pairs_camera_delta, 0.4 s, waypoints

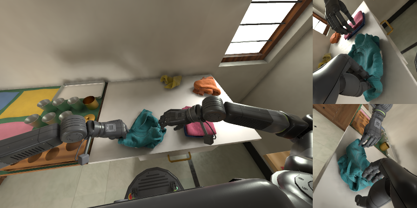R 64 117 509, -14 53 84, -99 -16 -7, 44, tips 15 17 124, 21 76 126, 4 77 125, -12 77 122, -28 78 109. L -169 163 526, 1 49 87, -96 26 -13, 0, tips 16 -38 125, 22 -53 126, 4 -50 126, -12 -47 121, -28 -49 109. Base. Head -8 48. Camera 1380, 1 -64 -77

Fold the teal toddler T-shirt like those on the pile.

R: position x=+3 y=-14 z=-5 rotation rx=-0.4 ry=-0.3 rz=+2.2 thumb thumb_x=+0 thumb_y=+0 thumb_z=+0 index index_x=+0 index_y=+1 index_z=-1 middle middle_x=+0 middle_y=+1 middle_z=+0 ring ring_x=+0 ring_y=-1 ring_z=+0 little little_x=+0 little_y=+0 little_z=+0 | L: position x=+0 y=+0 z=+0 grip=+1 thumb thumb_x=+5 thumb_y=-45 thumb_z=-28 index index_x=-5 index_y=+28 index_z=-15 middle middle_x=+1 middle_y=+13 middle_z=-8 ring ring_x=+0 ring_y=+0 ring_z=+0 little little_x=+0 little_y=+0 little_z=+0 | base forward=+0 left=+0 turn_left=+0.0
